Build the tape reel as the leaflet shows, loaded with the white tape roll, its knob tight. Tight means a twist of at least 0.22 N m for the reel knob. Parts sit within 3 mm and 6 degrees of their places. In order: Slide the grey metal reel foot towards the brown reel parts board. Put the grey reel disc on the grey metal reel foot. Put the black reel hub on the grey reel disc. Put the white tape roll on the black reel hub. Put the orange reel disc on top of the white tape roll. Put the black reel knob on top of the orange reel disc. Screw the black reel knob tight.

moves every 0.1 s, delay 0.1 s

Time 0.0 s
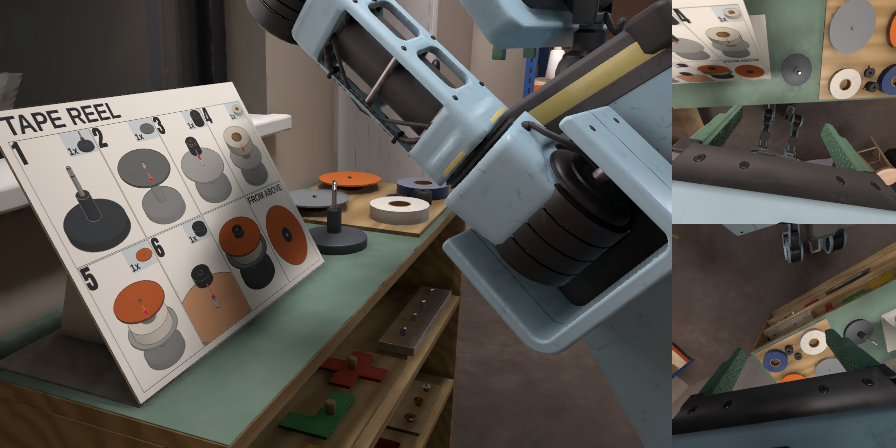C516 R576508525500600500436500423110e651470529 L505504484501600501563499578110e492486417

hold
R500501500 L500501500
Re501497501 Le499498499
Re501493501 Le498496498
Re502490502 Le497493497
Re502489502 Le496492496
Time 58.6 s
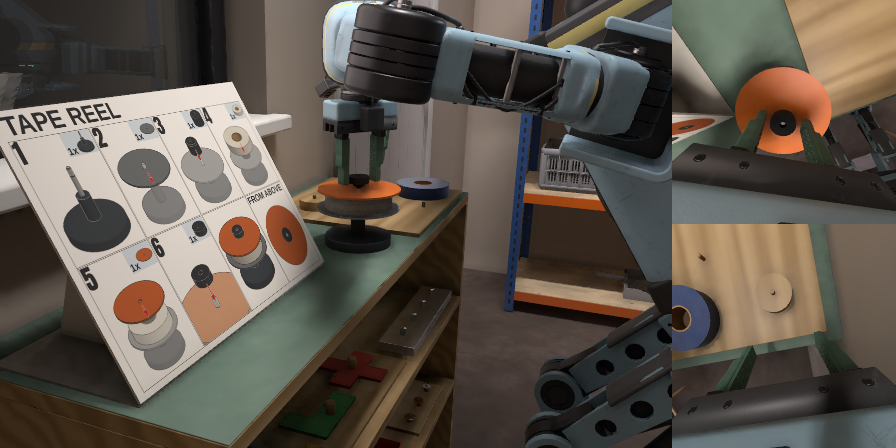C516 R516568609487594468407500538081e599522643 L510556501500600500568500573048e516502424

L500500500500445500500
L500500500500445500500e501495499
L500500500500444500500
L500500500500445500500
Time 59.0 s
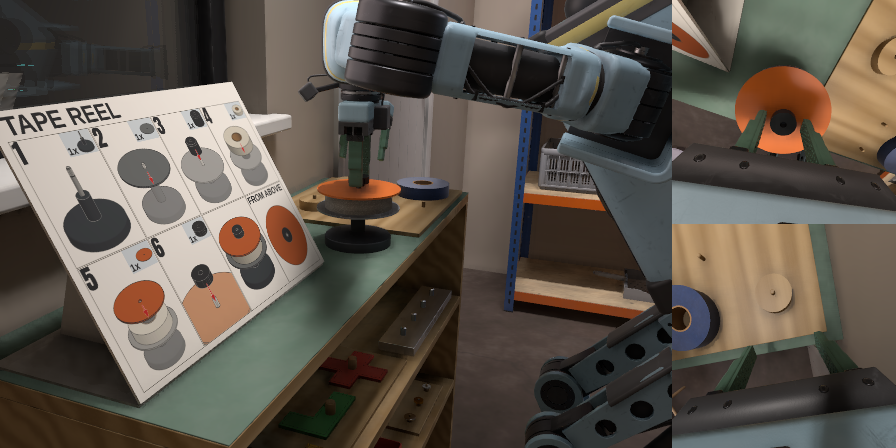C516 R516568609487594468407500538081e599522643 L510556501500600500503500600048e516500424

L500500500500445500500e501495500
L500500500500444500500
L500500500500444500500
L500500500500445500500e501495501
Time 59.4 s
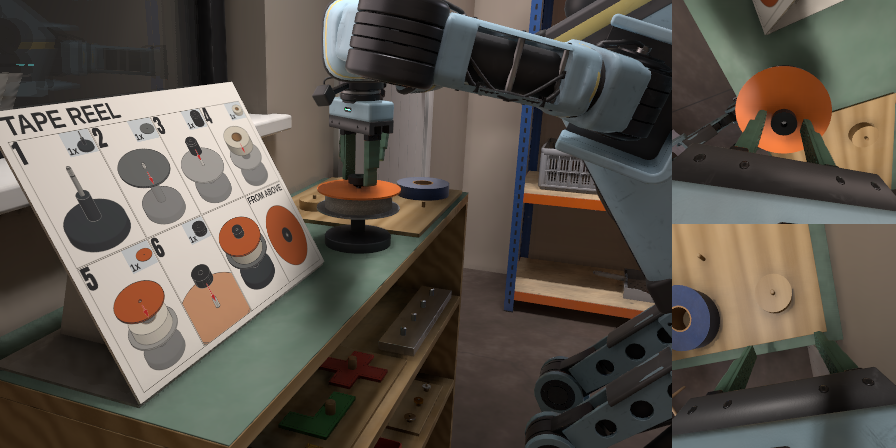C516 R517568609487594468407500538081e599522643 L511556501500600500428500569048e517499424

L500500500500445500500
L500500500500445501500
L500500500500444501500e502493499
L500500500500444500500
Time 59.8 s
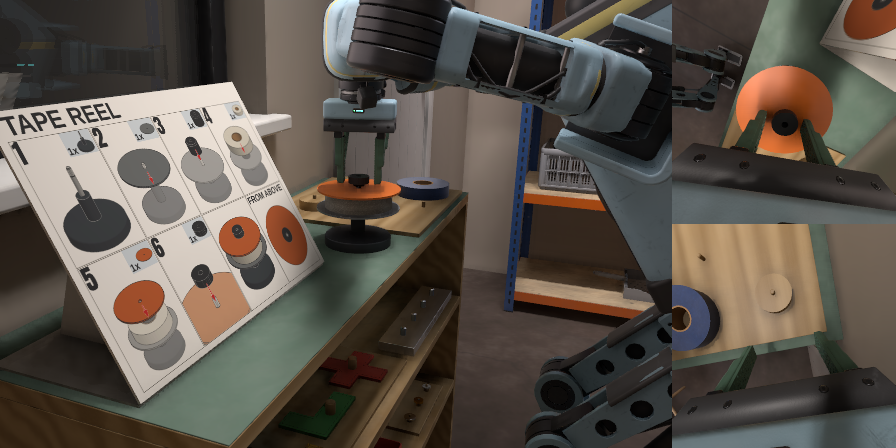C516 R516568609487594468407500538081e599522643 L510556501500600500401500484048e517497424

L500499500500444500500
L500500500500444500500e501495501
L500500500500445500500
L500500500500445500500e502493500
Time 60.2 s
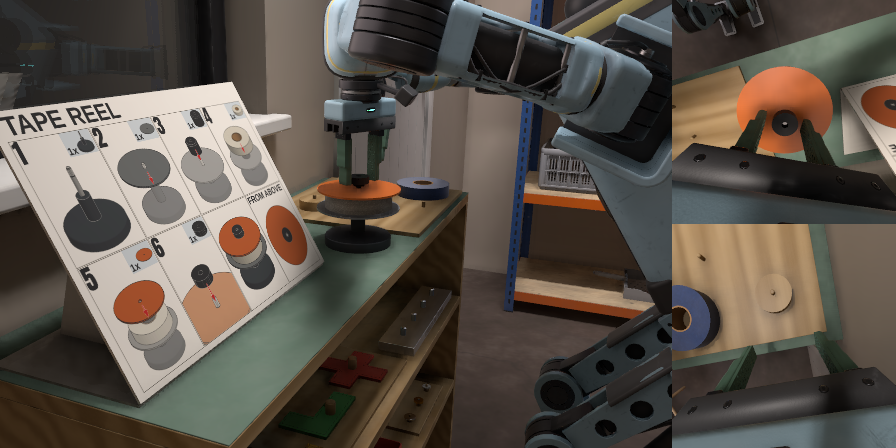C516 R516568609487594468407500538081e599522643 L511556501500600500445500416048e518495424

L500500499500445500500
L500500500500445501500
L500500500500444500500e502492501
L500500500500444500500
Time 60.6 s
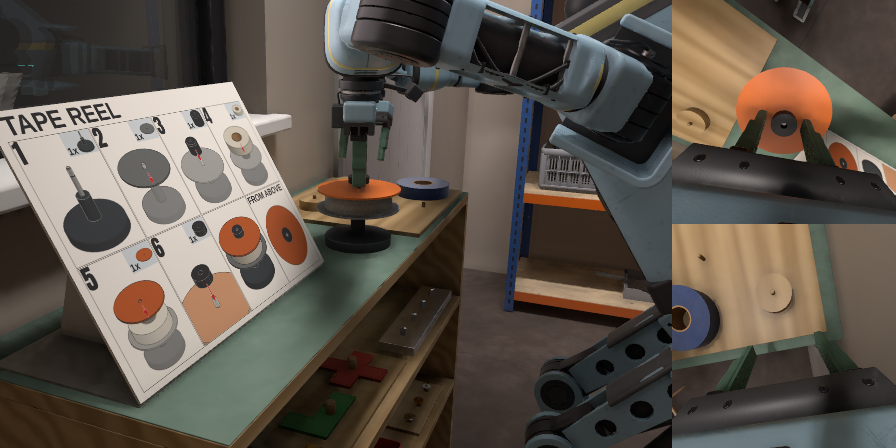C516 R517568609487594468407500538081e599522643 L511556501500600500514500401048e519492425

L500500500500445500500
L500500500500445500500
L500500500500444500500e503490502
L500500500500448500500
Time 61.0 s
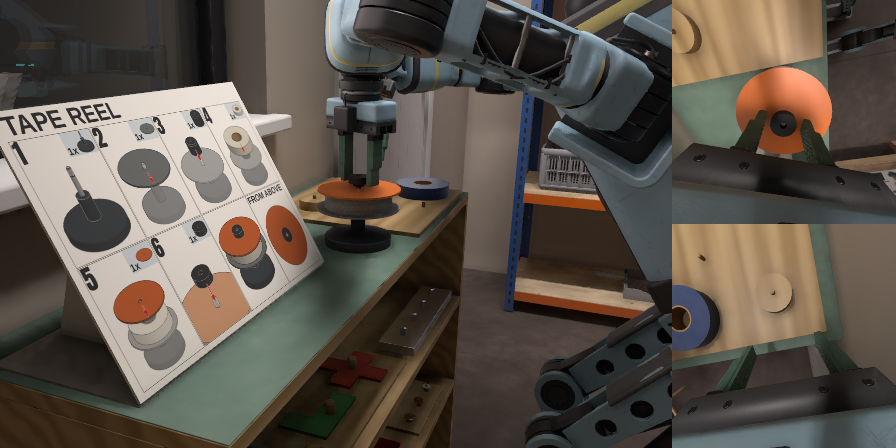C516 R516568609487594468407501538081e599522643 L510556501500600501588500452048e519489425

L500499500499468500500
L500500500500488500500
L499500500500498500500
hold
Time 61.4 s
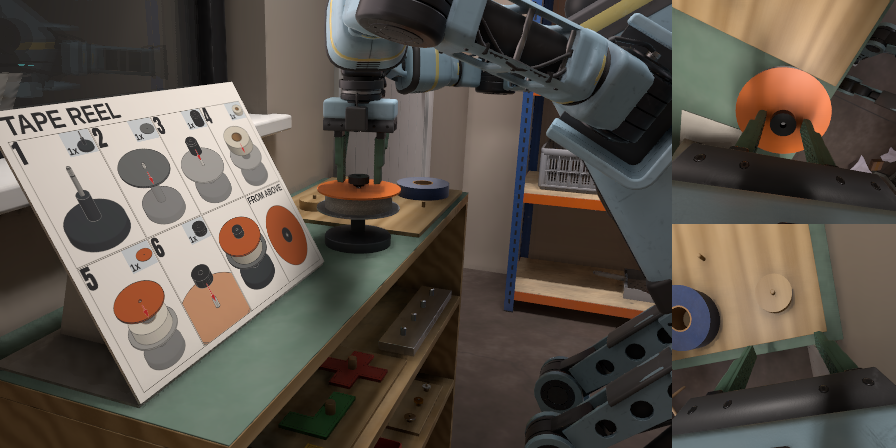C516 R516568609487594468407500538081e599522643 L510556501500600500598500480048e520487425

L500500500500501500475
L500501500500505500500
L500502499500513500500
L500502499500530500500
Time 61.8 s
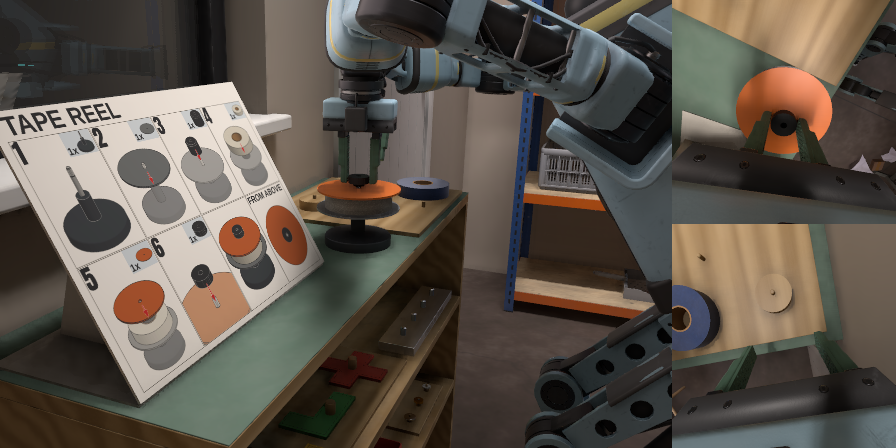C516 R517568609487594468407500538081e599522643 L510556501500600500597500474032e520488425

L500502499500546500500
L500501500500554500500e498507499
L500501500500555500500
L500501500500556500500e499504499
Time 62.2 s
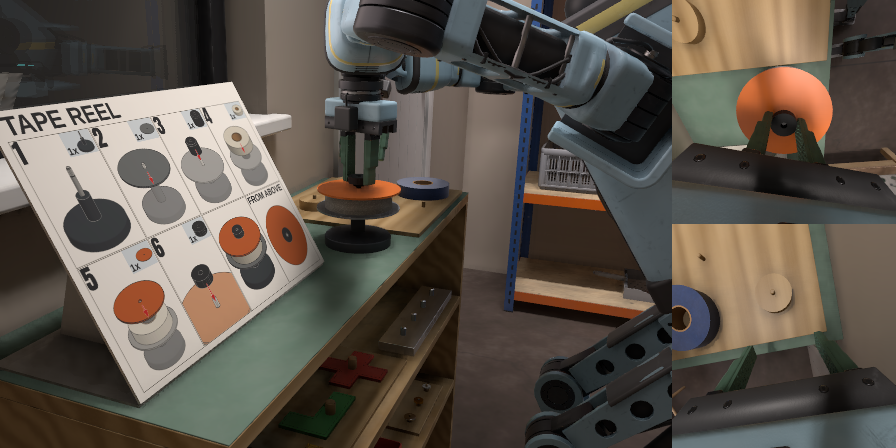C516 R517568609487594468407500538081e599522643 L510556501500600500560500420032e519491425

L499501500500556500500
L499501500500556500500
L499501500500555500500
L499501500499555500500e498506500
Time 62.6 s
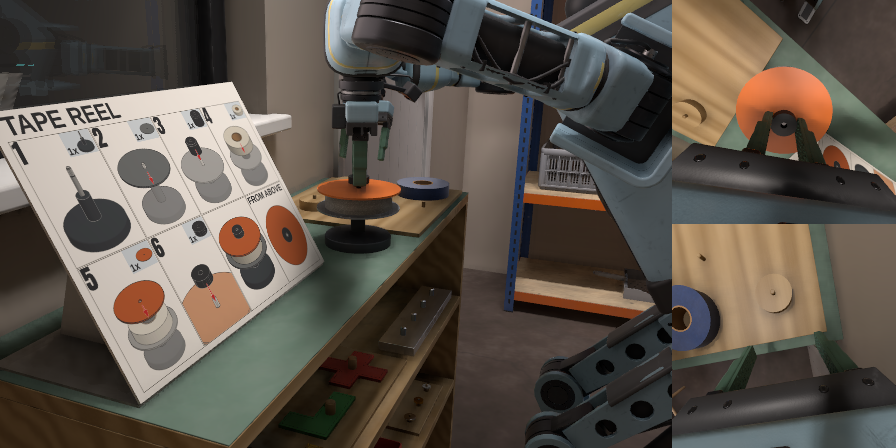C516 R517568609487594468407500538081e599522643 L510556500500600501481501402032e518494424

L500501500499555500500
L500501500499555500500e499503499
L500501500499556500500
L500501500499556500500
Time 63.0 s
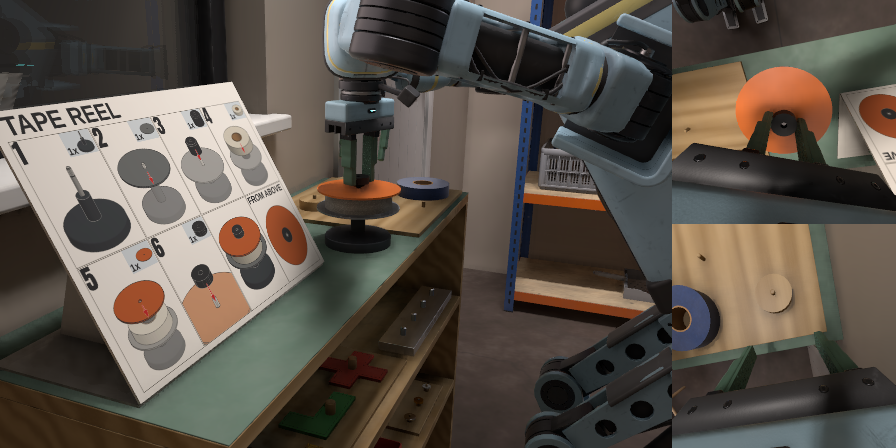C516 R516568609487594468407500538081e599522643 L510556500500600501415500447032e518496424

L500501500499556500500e499503500
L500501500499555500500
L500501500499556500500
L500501500500555500500e499504501
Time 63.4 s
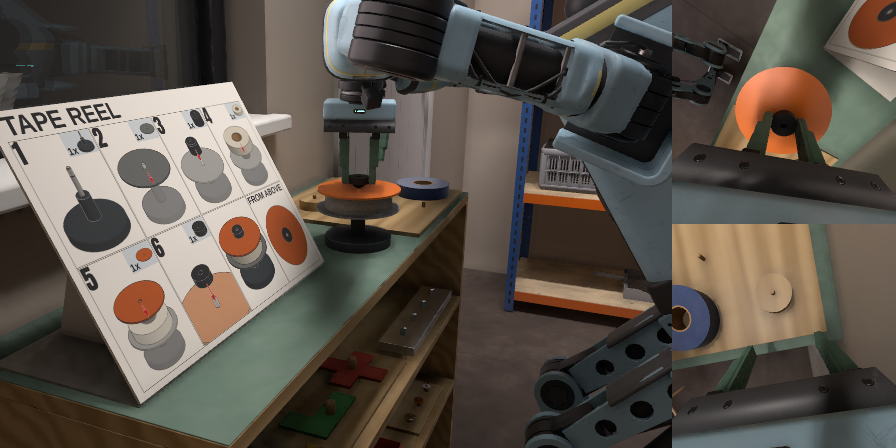C516 R517568609487594468407500538081e599522643 L510556500500600500407500537032e517498424

L500501501500555500500
L500501501500556500500
L500501500500556500500e499504500
L500501500500555500500
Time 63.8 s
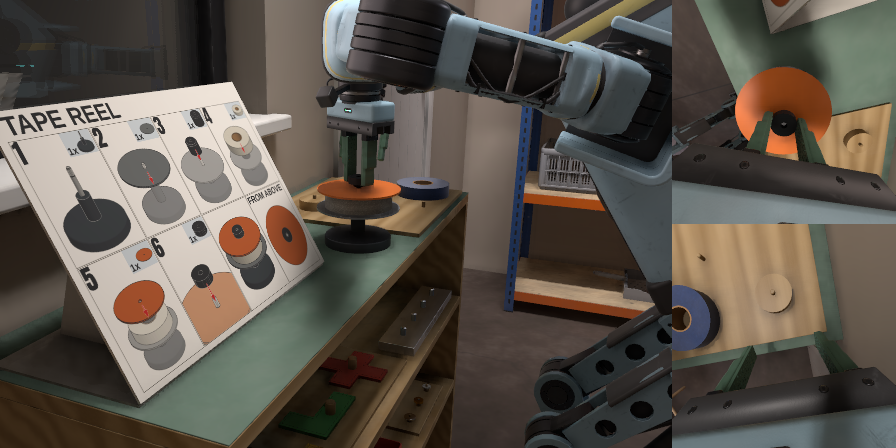C516 R516568609487594468407500538081e599522643 L510556500500600500454500589032e517500424

L500501500500555500500
L500501500500555500500e499504501
L500501500500556500500
L500500500500556500500
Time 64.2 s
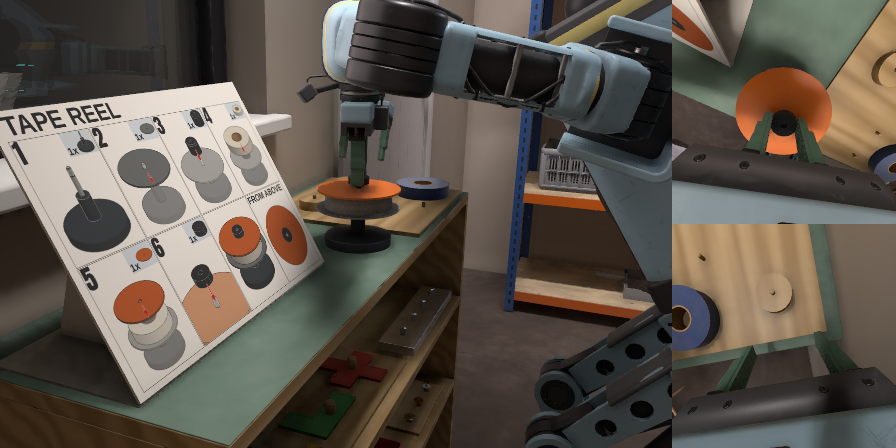C516 R517568609487594468407500538081e599522643 L510556500500600500544500590032e516502424

L500500500500556500500e500502500
L500500500500556500500
L500500500500551500500
L500500500500533500500
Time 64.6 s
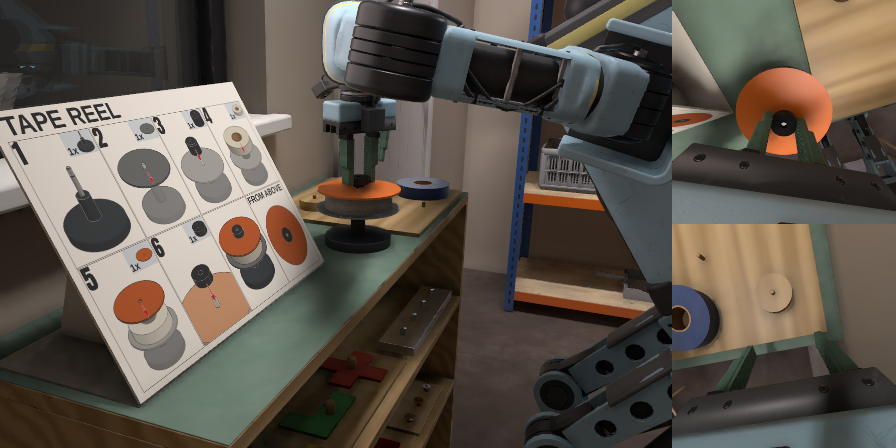C516 R517568609487594468407500538081e599523643 L510556501500600500592500539032e516504424

R500500500
hold
hold
L500500500500495500516
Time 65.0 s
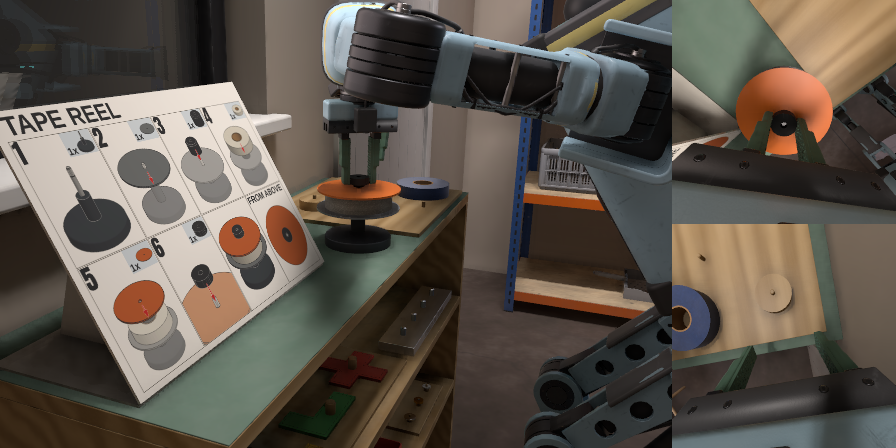C516 R516568609487594468407500538081e599523643 L510556501500600500598500521032e516504424

L500500500500487500500
L500500500500471500500e501494499
L500500500500454500500
L500499500500446500500
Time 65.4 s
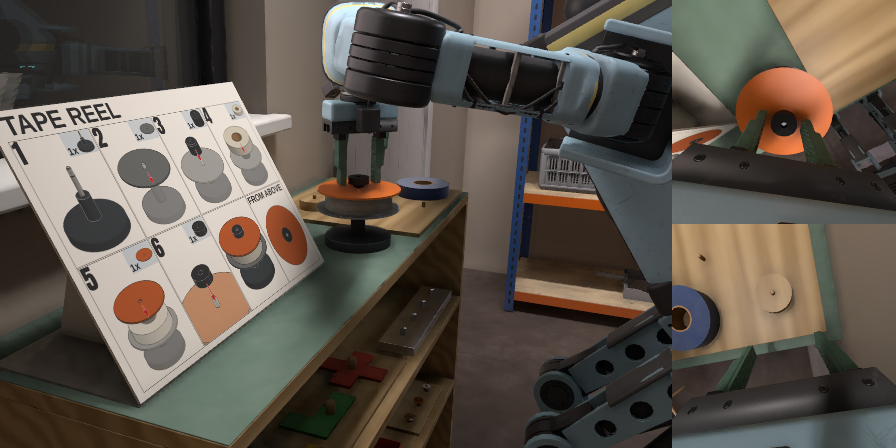C516 R516568609487594468407500538081e599522643 L510556501500600500587500550048e516503424

L500501500500444500500
L500500500500444500500e501495500
L500500500500445500500
L500499500500445500500
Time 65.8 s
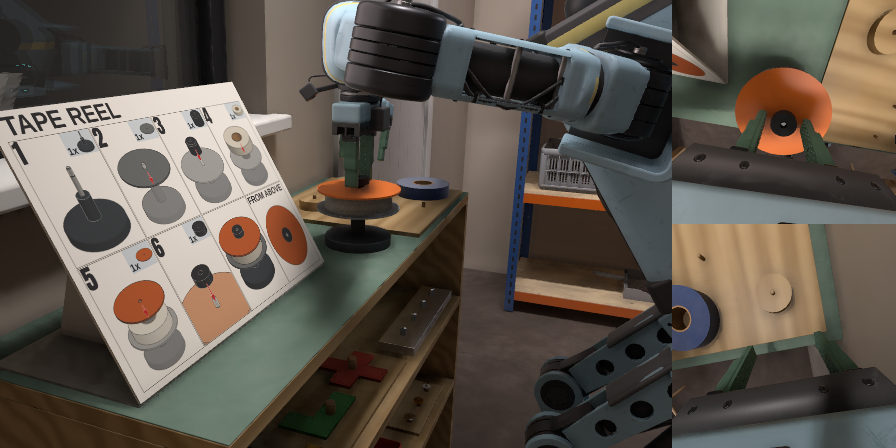C516 R516568609487594468407501538081e599522643 L510556500500600500522500598048e516501424

L500500500500445500500e501494501
L500500500500444500500
L500499500500444500500
L500500500500444500500e501495500
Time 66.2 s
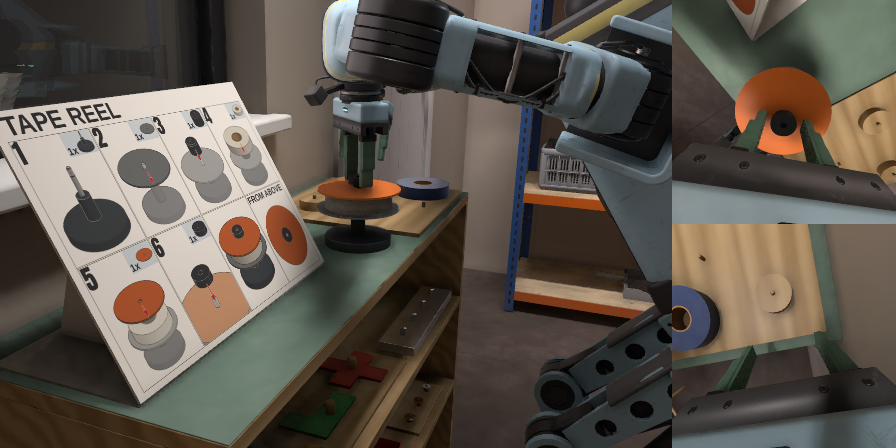C516 R516568609487594468407500538081e599522643 L510556501500600500435500576048e517500424

L500500500500445501500
L500500500500445501500
L500501500500445500500e501496500
L500500500500444500500
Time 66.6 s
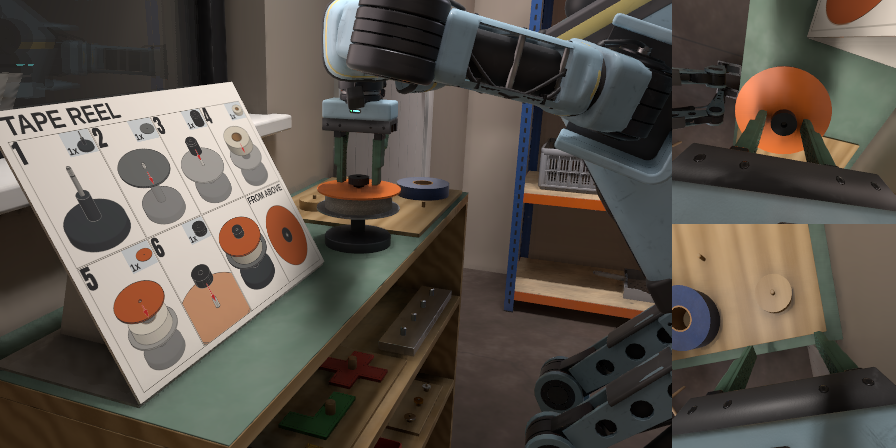C516 R516568609487594468407500538081e599522643 L510556500500600500401500515048e517498424

L500499500500444500500e502493499
L500500500500445501500
L500500500500445501500
L500500500500445500500e502493499
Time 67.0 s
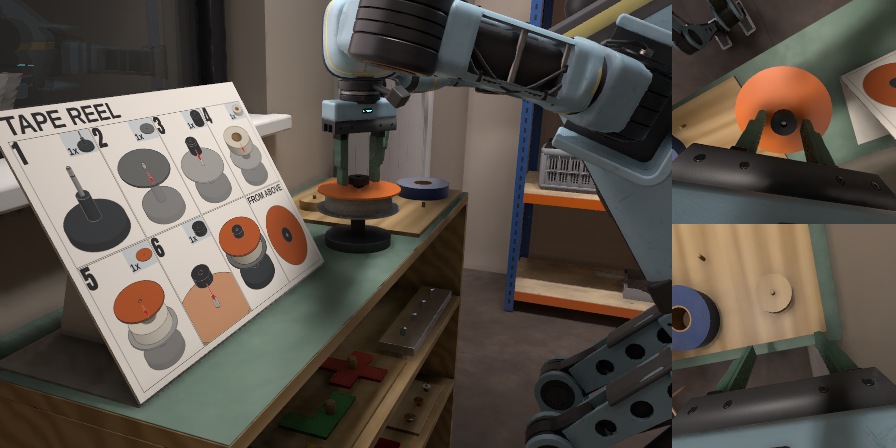C516 R516568609487594468407500538081e599522643 L510556501500600500429500429048e518495424

L500500500500444500500
L500500500500445500500
L500500500500445500500e502493500
L500500499500444500500
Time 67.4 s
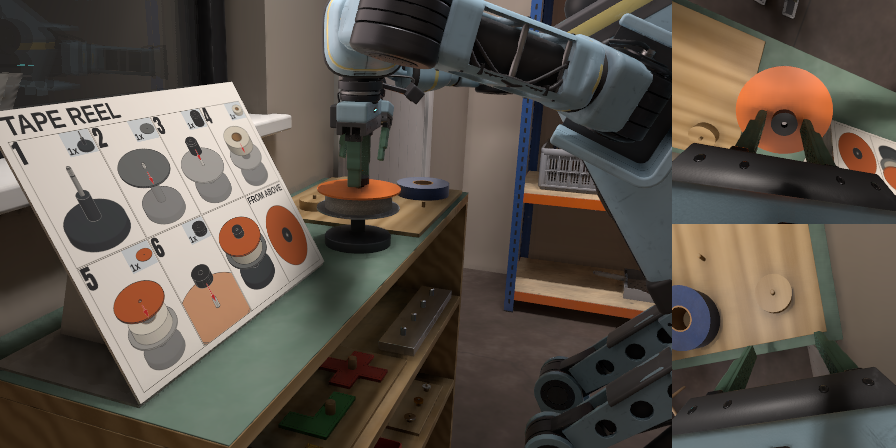C516 R516568609487594468407500538081e599522643 L510556501500600500494500400048e518493425

L500500500500444501500
L500500500500445500500e502493501
L500500500500446500500
L500500500500445500500
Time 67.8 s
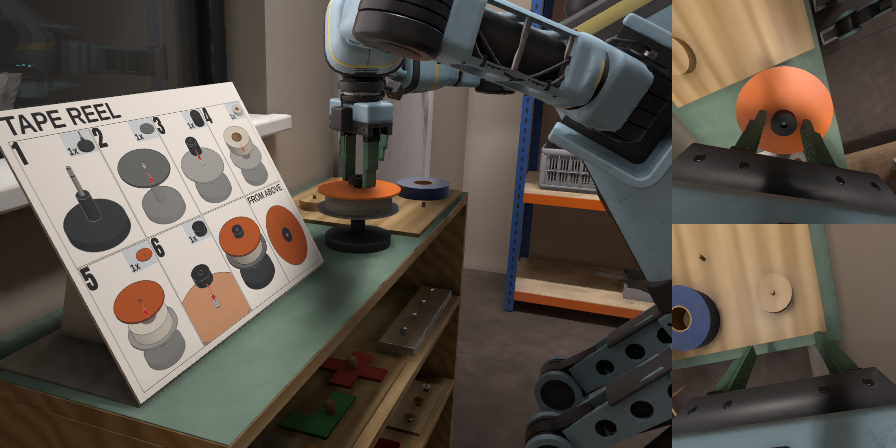C516 R516568609487594468407500538081e599522643 L510556500500600500569500428048e519490425

L500500500500448500500
L500500500500467500500e502493502
hold
hold
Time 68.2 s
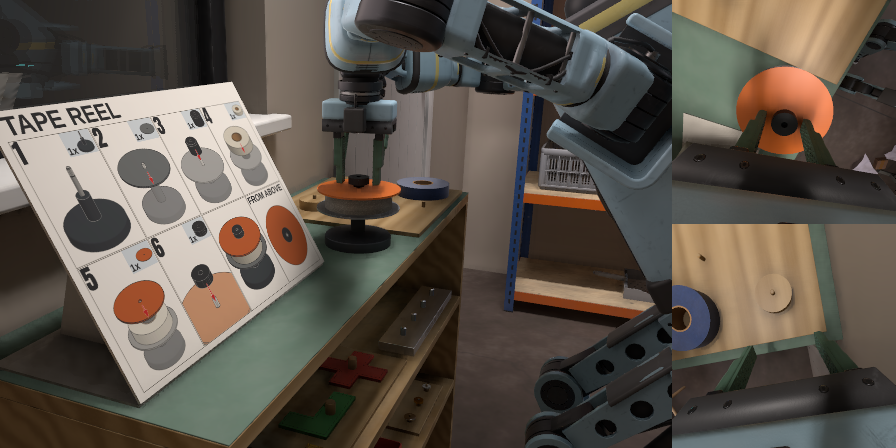C516 R516568609487594468407500538081e599522643 L510556501500600500598500480048e520488425

L500500500500500500500
hold
hold
L500500500500505500475
L500501500500513500500
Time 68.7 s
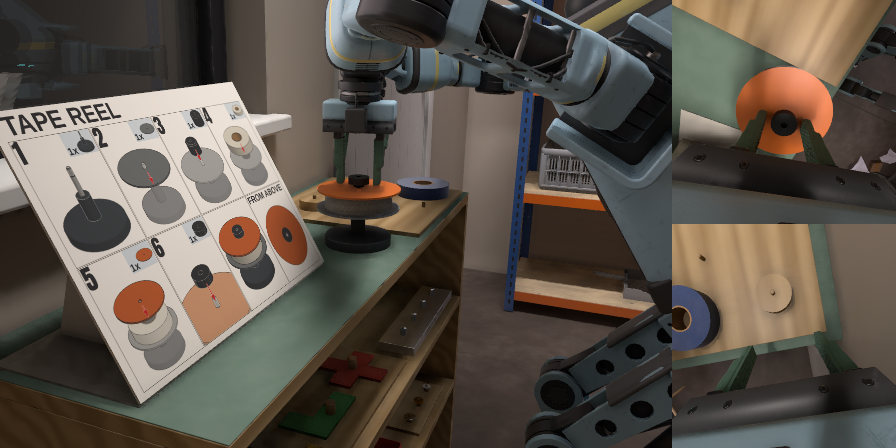C516 R516568609487594468407500538081e599522643 L510556501500600500598500479048e520488425

L500501500500530500500
L500500500500546500500
L500500500500554500500
L500500500500556500500e498506501
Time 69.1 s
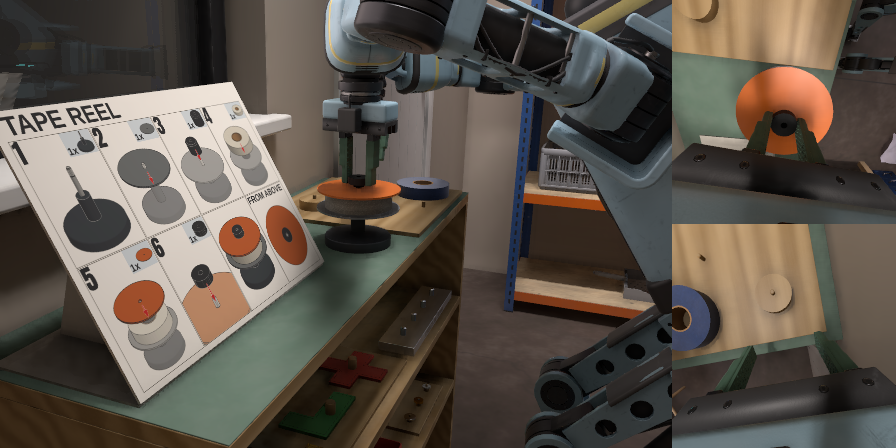C516 R516568609487594468407500538081e599522643 L510557501500600500568500427032e519491425

L500500500500556500500
L500500500500555500500e499504500
L500500500500555500500
L500500500500555500500
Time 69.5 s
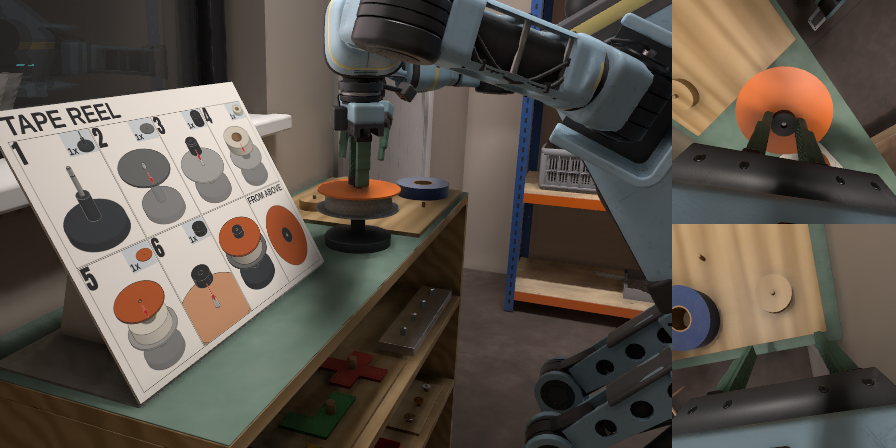C516 R516568609487594468407501538081e599522643 L510557501500600500502500400032e518493424

L500500500499555500500e498505501
L500500500500555500500
L500500500500556500500e499504500
L500500500499556500500
